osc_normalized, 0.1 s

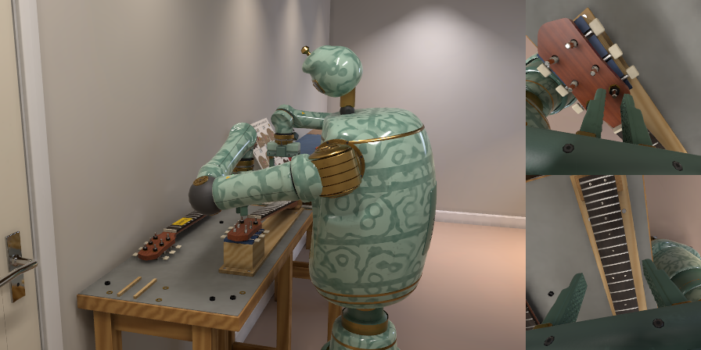R 339 -470 162, 0 0 -100, -100 1 0, 70. L 367 -52 150, 0 0 -100, 65 -76 0, 20. Base. Camera -90 1447 606, 25 -94 -22, -97 -26 1

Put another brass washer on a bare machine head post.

[0.000, 0.000, 0.000, 0.000, 0.000, 0.000, -0.26, -0.035, 0.112, 0.042, 0.000, -0.002, 0.193, 0.65, 0.000, 0.000, 0.000]
